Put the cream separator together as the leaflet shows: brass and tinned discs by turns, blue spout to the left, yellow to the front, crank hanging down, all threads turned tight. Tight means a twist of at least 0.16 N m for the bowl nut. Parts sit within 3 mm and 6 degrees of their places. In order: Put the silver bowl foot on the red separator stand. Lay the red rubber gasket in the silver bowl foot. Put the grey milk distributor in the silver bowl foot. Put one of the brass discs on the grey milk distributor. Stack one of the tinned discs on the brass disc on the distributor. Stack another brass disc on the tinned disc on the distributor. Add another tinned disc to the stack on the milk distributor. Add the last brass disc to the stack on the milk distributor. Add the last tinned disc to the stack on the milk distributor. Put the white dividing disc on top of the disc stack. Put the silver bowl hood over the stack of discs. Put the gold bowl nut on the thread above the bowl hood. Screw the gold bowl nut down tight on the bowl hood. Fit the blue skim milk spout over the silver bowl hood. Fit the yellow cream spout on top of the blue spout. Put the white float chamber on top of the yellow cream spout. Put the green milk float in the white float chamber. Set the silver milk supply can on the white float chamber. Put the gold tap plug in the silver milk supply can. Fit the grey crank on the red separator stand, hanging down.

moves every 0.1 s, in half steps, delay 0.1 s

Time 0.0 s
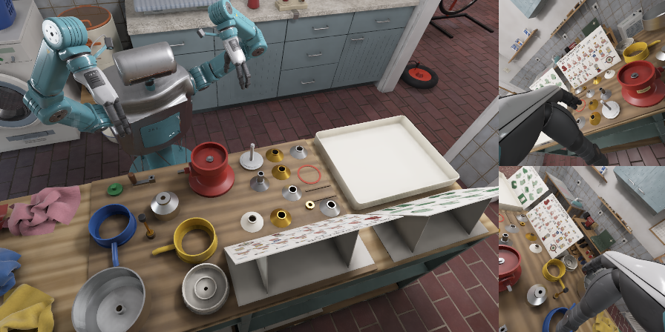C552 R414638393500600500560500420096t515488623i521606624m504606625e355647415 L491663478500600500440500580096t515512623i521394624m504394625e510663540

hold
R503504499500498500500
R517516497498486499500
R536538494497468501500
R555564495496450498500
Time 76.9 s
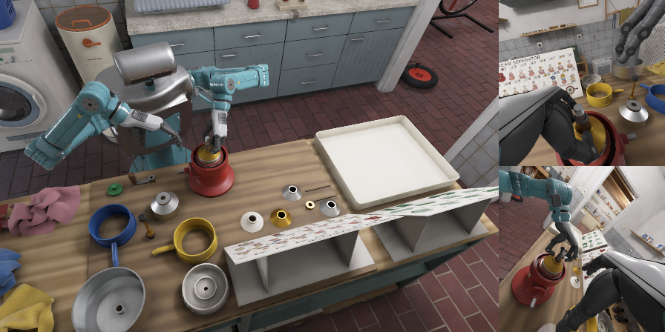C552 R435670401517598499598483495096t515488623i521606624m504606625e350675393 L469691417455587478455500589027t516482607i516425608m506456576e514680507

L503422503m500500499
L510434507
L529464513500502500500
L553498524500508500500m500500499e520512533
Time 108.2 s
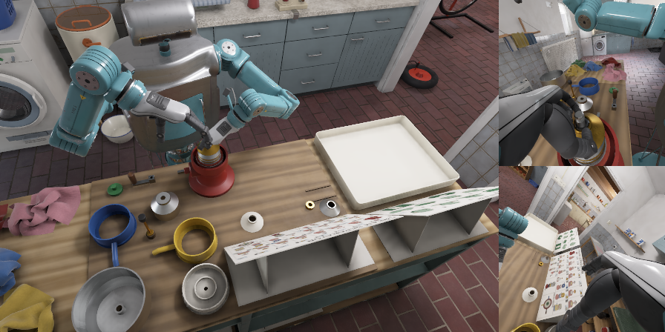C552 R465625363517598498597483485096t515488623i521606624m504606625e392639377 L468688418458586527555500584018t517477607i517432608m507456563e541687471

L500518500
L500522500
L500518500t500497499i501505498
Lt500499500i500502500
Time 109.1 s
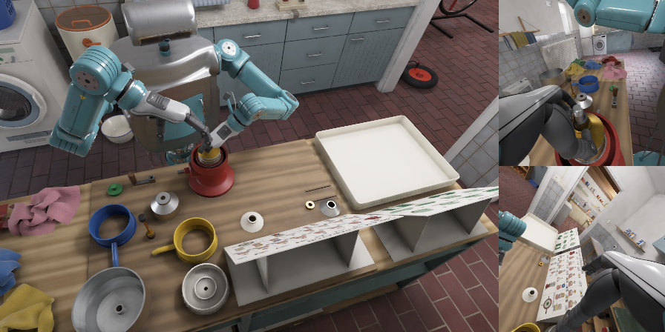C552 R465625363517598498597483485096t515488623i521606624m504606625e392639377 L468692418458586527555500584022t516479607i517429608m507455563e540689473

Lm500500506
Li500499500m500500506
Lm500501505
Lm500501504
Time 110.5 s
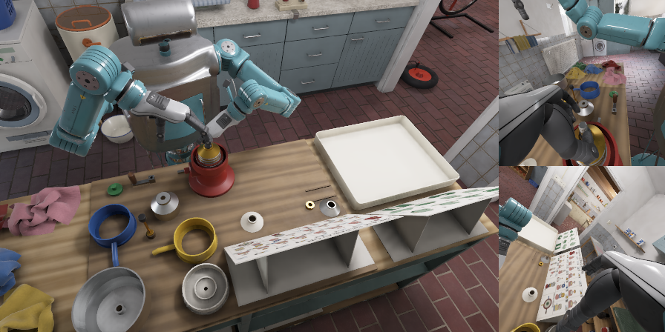C552 R465625363517598498597483485096t515488623i521606624m504606625e392638377 L469678418458587527555500584027t516482607i516424608m506457575e541681468

L550520488500482500500
L572544482500474500500
L590552477500470500500
L597552476500466500500
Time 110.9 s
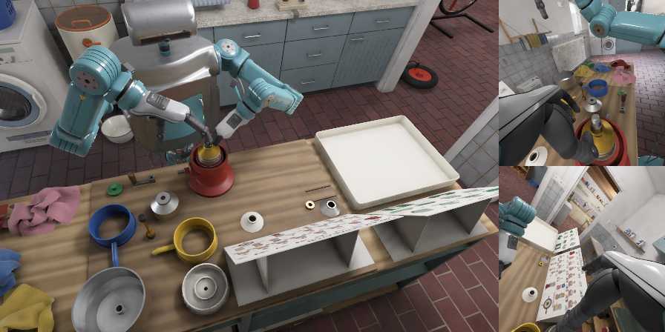C552 R465625363517598498597483485096t515488623i521606624m504606625e392639377 L478680415455586522545500589027t516482607i516424608m507457574e544682474

L599550475500466500500
L602546474501466498500
L605542473501466498500
L605538473498464499500
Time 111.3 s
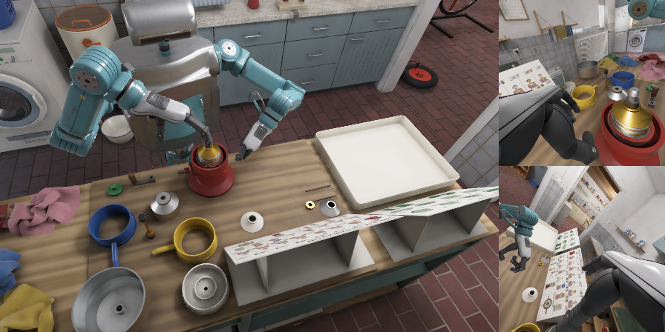C552 R465625363517598498597483485096t515488623i521606624m504606625e392639377 L499691409451586511522500598027t516482607i516424608m507457574e549686487

L605536473498464499500
L605534473501466498500
L603532472501466498500
L604532471500464500500e505496513
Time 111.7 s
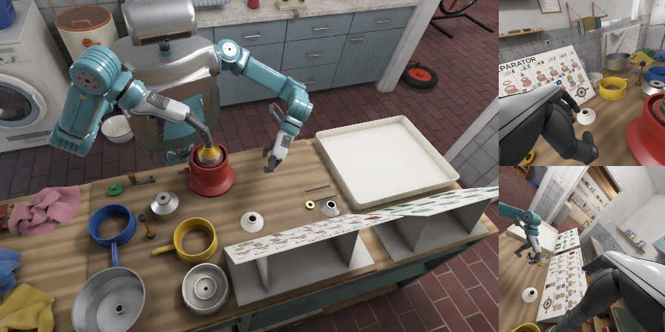C552 R465625363517598498597483485096t515488623i521606624m504606625e392639377 L521698403450586498497500600027t516482607i516424608m507457574e550687494

L603534472500464500500
L605534473499466497500
L603536472499466497500
L601538472501464498500
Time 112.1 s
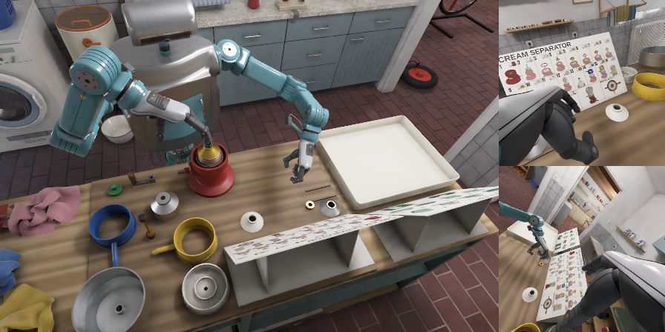C552 R465625363517598498597483485096t515488623i521606624m504606625e392639377 L543705397452586486472500596027t516482607i516424608m507457574e551687495

L599540471500464500500
L597544470498464499500
L597550472499464497500
L587554474499466497500
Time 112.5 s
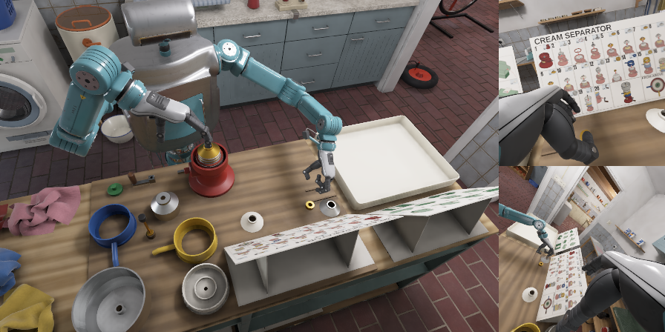C552 R465625363517598498597483485096t515488623i521606624m504606625e392639377 L564714391456586474449499586027t516482607i516424608m507457574e549688491

L577556476501468498500
L562552480501474498500
L542544486499480497500
L522530490498486499500
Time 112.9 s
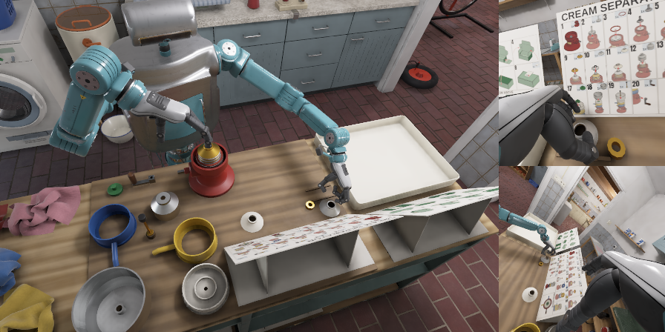C552 R465625363517598498597483485096t515488623i521606624m504606625e392639377 L581725386463587466431499573027t516482607i516424608m507457574e546688483

hold
hold
hold
hold
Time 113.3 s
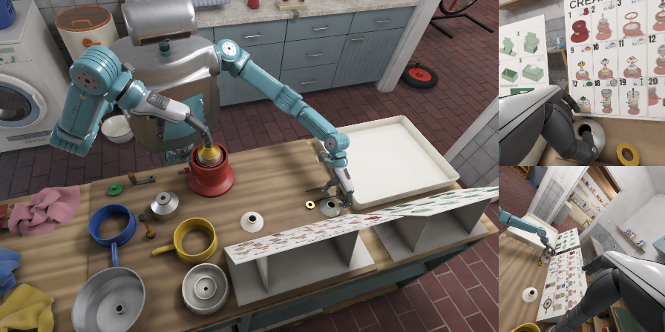C552 R465625363517598498597483485096t515488623i521606624m504606625e392639377 L584729385466586463427500568027t516482607i516424608m507457574e545689481

L500516500
L498532499
L498536499
L498528499
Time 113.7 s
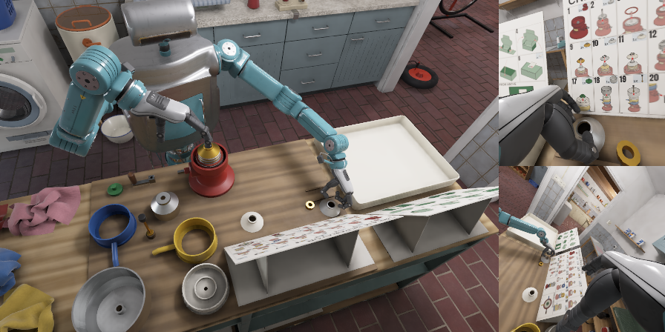C552 R465625363517598498597483485096t515488623i521606624m504606625e392639377 L584732385466587463427500568027t516482607i516424608m507457574e544690480

L500516500
hold
hold
Lt500497500i500503500
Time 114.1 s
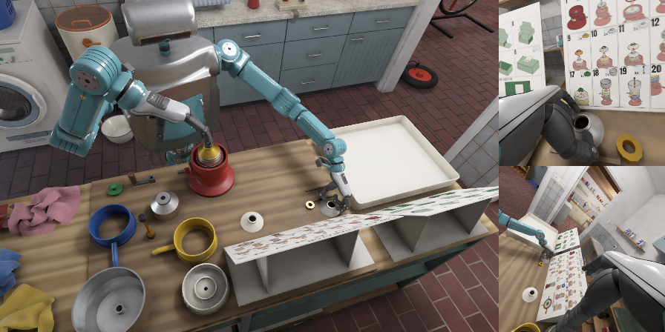C552 R465625363517598498597483485096t515488623i521606624m504606625e392639377 L584736385466586463427500568027t516482607i516424608m507457574e543691479

Lt501495500i501505500
Li501505500
Li500505500
Li500505500
Lt500499500i500501500
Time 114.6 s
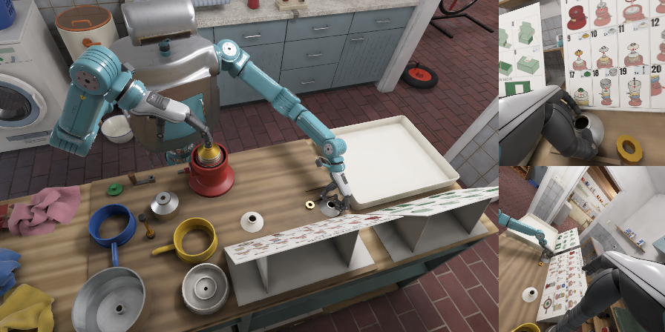C552 R465625363517598498597483485096t515488623i521606624m504606625e392639377 L584736385466586463427500568019t517477607i517430608m507457574e543691479

Lt500497500
Lt500496500
Lt499500499i500502499
Lt500499499i501504499m500500498
Lt500496498i501507498m500500497
Lm500500497
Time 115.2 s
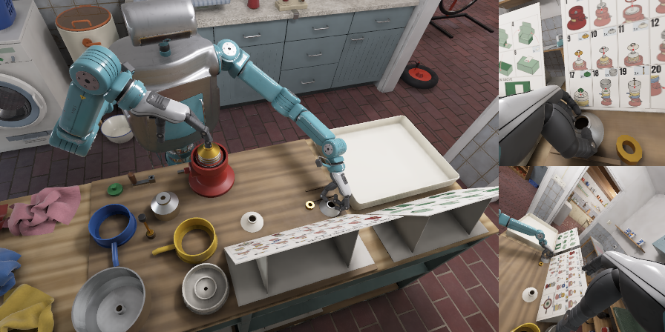C552 R465625363517598498597483485096t515488623i521606624m504606625e392639377 L584736384466586463427500568018t517476607i517430608m507457573e543691479

Lt500495498m500500497
Lt500494498i501507497m500500497
Lm500500497
Lm500500497
Lm500500497
hold
L497488501m500500497
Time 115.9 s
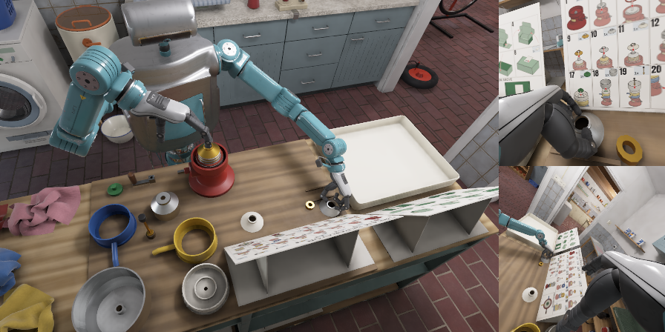C552 R465625363517598498597483485096t515488623i521606624m504606625e392639377 L584736384466586463427500568018t517476607i517430608m507457567e543691479

L491468500
L472448498500502500500
L447438500500508500500i501505499m500499498e519492535
L425432501500518500500t500497499i500503500e519490535
